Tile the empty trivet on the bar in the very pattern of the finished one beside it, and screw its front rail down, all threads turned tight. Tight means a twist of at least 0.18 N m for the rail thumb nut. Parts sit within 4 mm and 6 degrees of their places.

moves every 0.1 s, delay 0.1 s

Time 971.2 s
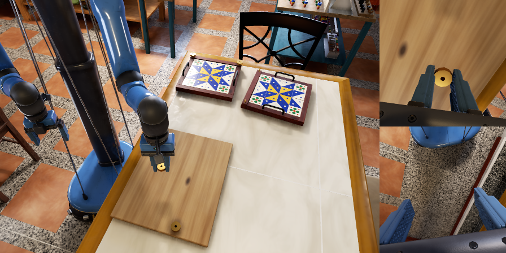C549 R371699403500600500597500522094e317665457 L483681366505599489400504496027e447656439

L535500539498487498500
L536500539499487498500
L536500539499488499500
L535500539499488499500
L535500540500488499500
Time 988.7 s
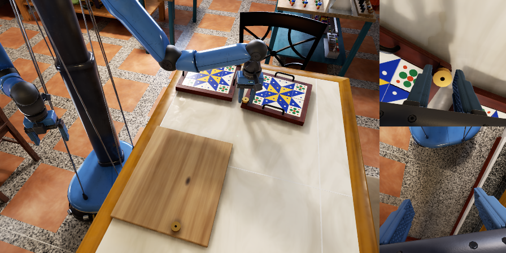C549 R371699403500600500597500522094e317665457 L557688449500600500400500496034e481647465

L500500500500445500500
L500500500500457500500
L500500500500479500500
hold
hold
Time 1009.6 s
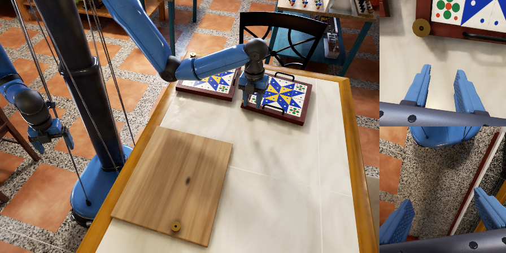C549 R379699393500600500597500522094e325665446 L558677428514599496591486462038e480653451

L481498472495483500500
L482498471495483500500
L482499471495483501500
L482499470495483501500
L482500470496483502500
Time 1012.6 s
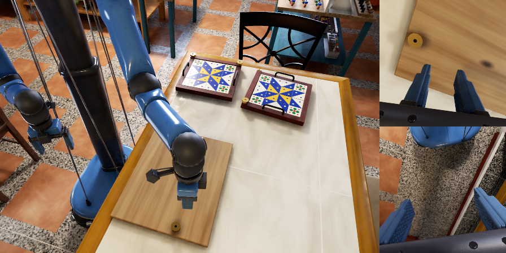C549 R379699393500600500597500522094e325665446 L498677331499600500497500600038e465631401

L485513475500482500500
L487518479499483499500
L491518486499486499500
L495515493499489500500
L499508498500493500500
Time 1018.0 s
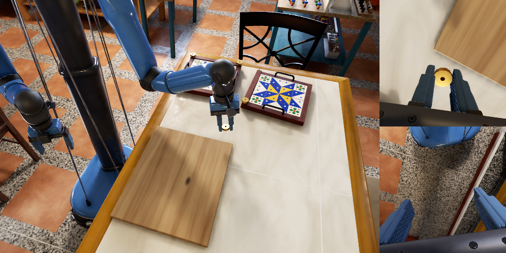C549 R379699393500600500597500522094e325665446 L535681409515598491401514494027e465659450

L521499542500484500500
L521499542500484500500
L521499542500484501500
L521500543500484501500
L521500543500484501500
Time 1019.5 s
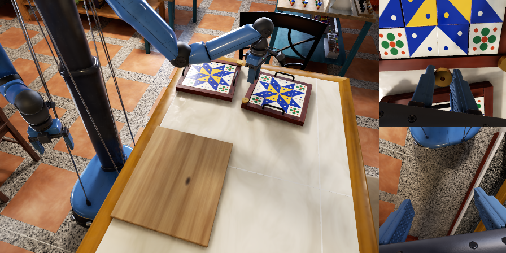C549 R379699393500600500597500522094e325665447 L570681480501600499445500416027e494643473

L520502542501484500500
L518502537501484499500
L516503532500485499500
L511504523500487500500
L507504514500490500500
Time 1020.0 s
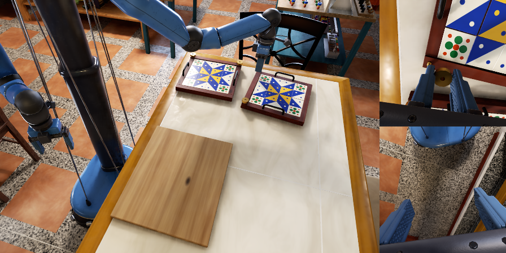C549 R379699393500600500597500522094e325665446 L579683500500600499472499404027e503633482

L503502506
hold
hold
hold
L500500500
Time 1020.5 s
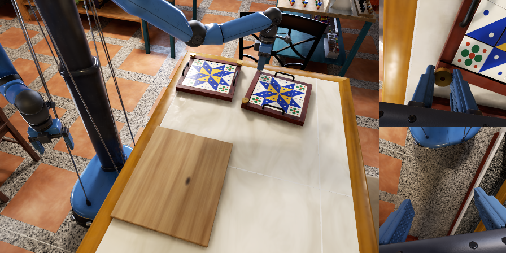C549 R379699393500600500597500522094e325665446 L581683503500600500478500402027e503632483

L500501500
L500503500
L500505500
L500505500
L500505500
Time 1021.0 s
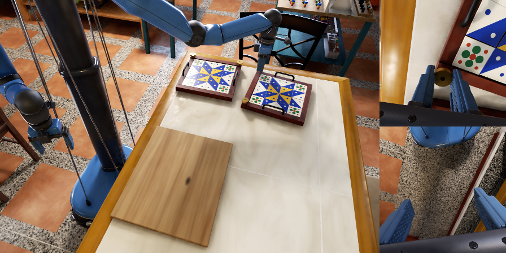C549 R379699393500600500597500522094e325665446 L581686503500600500478500402027e504632483

L500505500
L500505500
hold
hold
L500501500500503500500
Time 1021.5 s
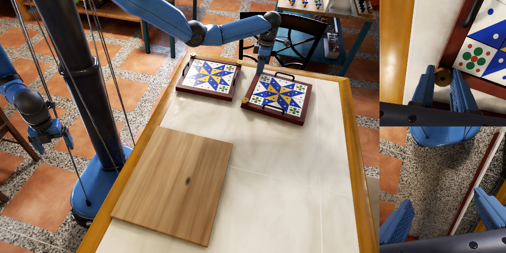C549 R379699393500600500597500522094e325665446 L581687503500600500478500402027e504632483

L500501500500522500500
L500501500500542500500
L500501500500551500500
L500501500500553500500
L500501500500554500500
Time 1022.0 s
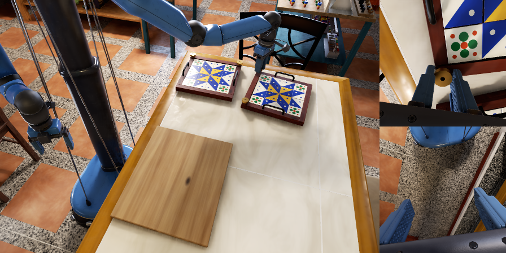C549 R379699393500600500597500522094e325665446 L581687503500600500426500433027e504632483

L500501500500554500500
L500501500500553500500
L500501500500553500500
L500501500500553500500
L500501500500553500500
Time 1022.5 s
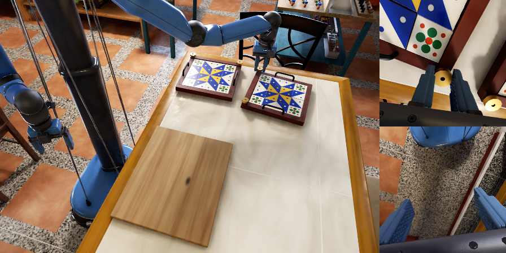C549 R379699393500600500597500522094e325665446 L581687503500600500407500536027e504632483

L500501500500553500500
L500501500500553500500
L500501500500553500500
L500501500500553500500
L500501500500553500500
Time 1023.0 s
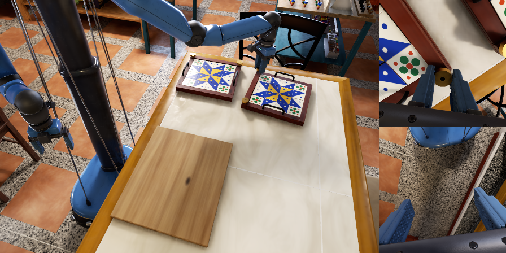C549 R379699393500600500597500522094e325665446 L581687503500600500480500598027e503632483

L500501500500553500500
L500501500500553500500
L500500500500553500500
L500500500500553500500
L500500500500553500500
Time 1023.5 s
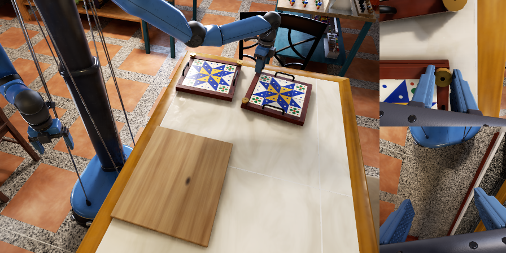C549 R379699393500600500597500522094e325665446 L581687503500600500572500569027e503633483

L500500500500553500500
L500500500500553500500
L500500500500553500500
L500500500500553500500
L500500500500553500500
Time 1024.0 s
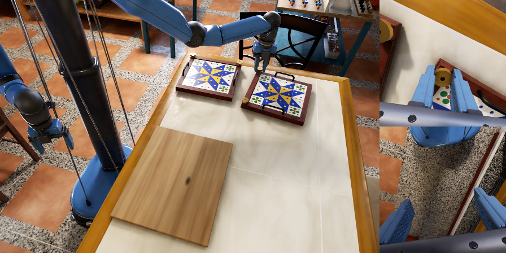C549 R379699393500600500597500522094e325665446 L581687503500600500599500487027e503633483

L500500500500553500500
L500500500500553500500
L500500500500549500500
L500500500500531500500
hold
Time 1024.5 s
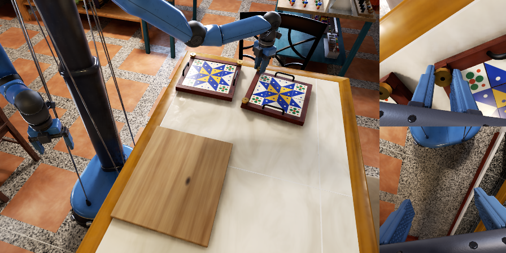C549 R379699393500600500597500522094e325665446 L581687503500600500548500412027e503632483

hold
hold
L500500500500500500510
L500500500500500500507
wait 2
L500500500500488500500
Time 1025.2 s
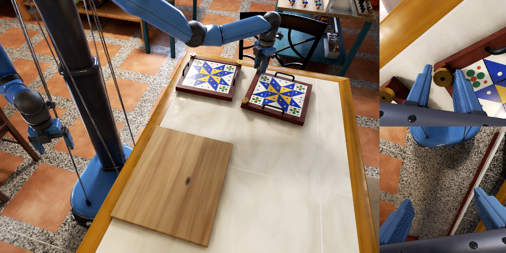C549 R379699393500600500597500522094e325665446 L581688503500600500545500410034e503632483

L500500500500466500500
L499499500500451500500
L499499500500446500500
L500500500500445500500
L500500500500445501500
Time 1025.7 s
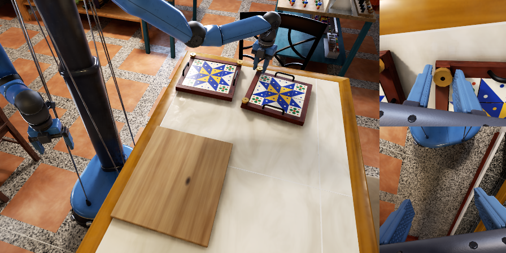C549 R379699393500600500597500522094e325665446 L581688503500600500594500465034e503633483

L500500500500445501500
L500500500500445500500
L500500500500445500500
L500499500500446500500
L500499500500446500500
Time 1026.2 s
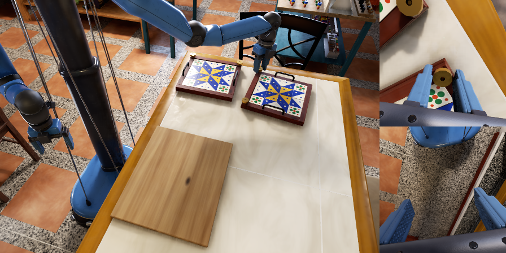C549 R379699393500600500597500522094e325665446 L581688503500600500584500554034e503632483

L499500500500445500500
L499500500500445500500
L500500500500445500500
L500500500500445500500
L500499500500446500500
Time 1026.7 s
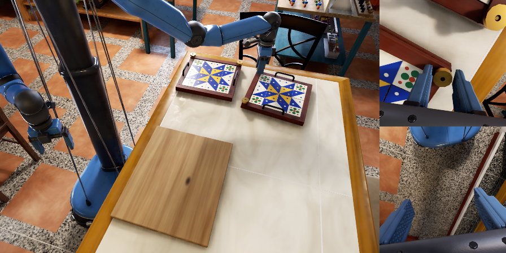C549 R379699393500600500597500522094e325665446 L581688503500600500486500599034e503633483

L500499500500446500500
L500499500500445500500
L500500500500445500500
L500500500500445500500
L500500500500446500500
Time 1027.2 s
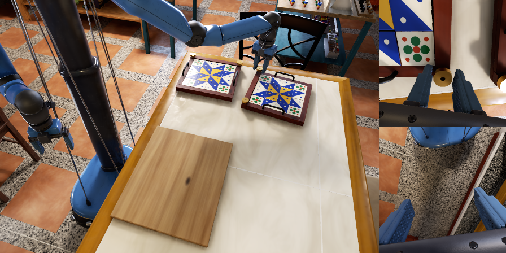C549 R379699393500600500597500522094e325665446 L581688503500600500408500538034e503632483

L500499500500446500500
L500499500500445500500
L500500500500445499500
L499500500500445499500
L499500500500446500500
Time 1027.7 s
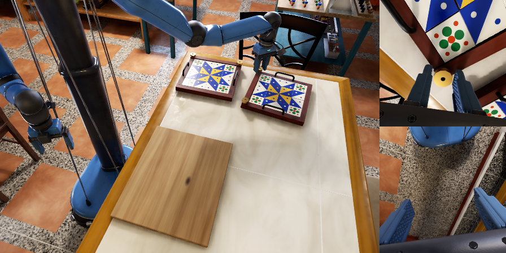C549 R379699393500600500597500522094e325665446 L581688503500600500420500440034e503633483

L500500501500458500500
L500500500500480500500
L500500500500495500500
hold
L500499500500500500484
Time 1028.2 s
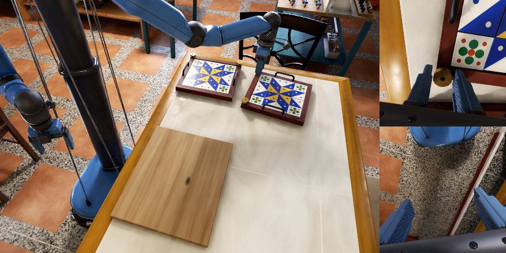C549 R379699393500600500597500522094e325665446 L581688503500600500457500410034e503633483

hold
hold
hold
hold
hold
L500500500500512500500
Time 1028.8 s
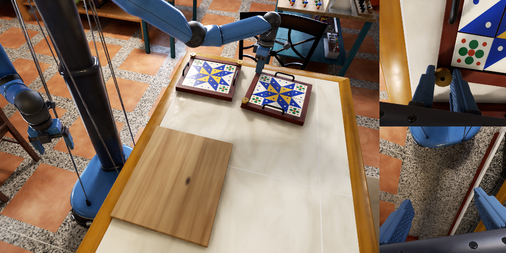C549 R379699393500600500597500522094e325665446 L581688503500600500457500410026e503633483

L500500500500534500500
L500500500500550500500
L500500500500554500500
L500500500500555500500
L500500500500555500500
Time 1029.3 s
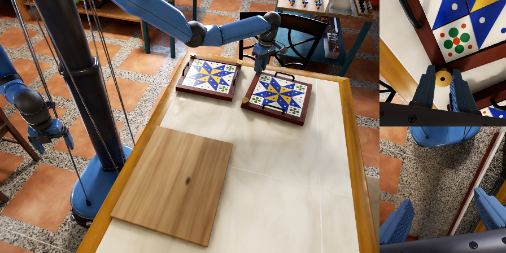C549 R379699393500600500597500522094e325665446 L581688503500600500407500463025e503633483

L500500500500554500500
L500500500500555500500
L500500500500555500500
L500500500500555500500
L500500500500554500500
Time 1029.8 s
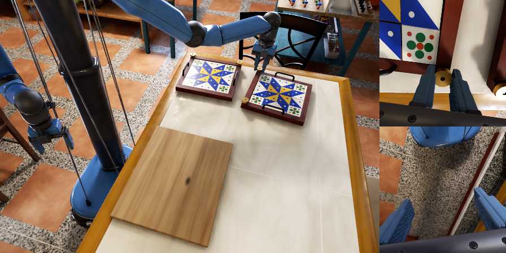C549 R379699393500600500597500522094e325665446 L581688503500600500421500561025e503633483

L500500500500554500500
L500500500500555500500
L500500500500555500500
L500500500500555500500
L500500500500555500500
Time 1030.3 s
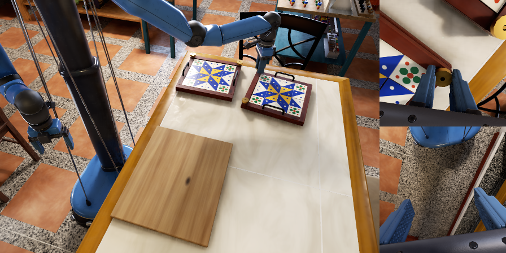C549 R379699393500600500597500522094e325665446 L581688503500600500512500599025e503632483

L500500500500555500500
L500500500500554500500
L500500500500554500500
L500500500500555500500
L500500500500555500500
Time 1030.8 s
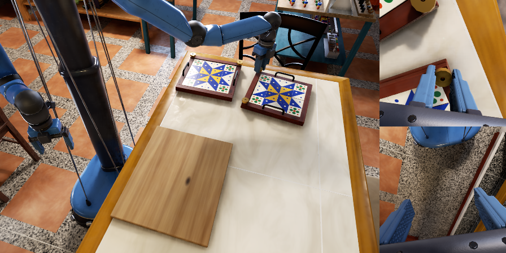C549 R379699393500600500597500522094e325665446 L581688503500600500591500541025e503632483

L500500500500555500500
L500500500500555500500
L500500500500555500500
L500500500500554500500
L500500500500555500500
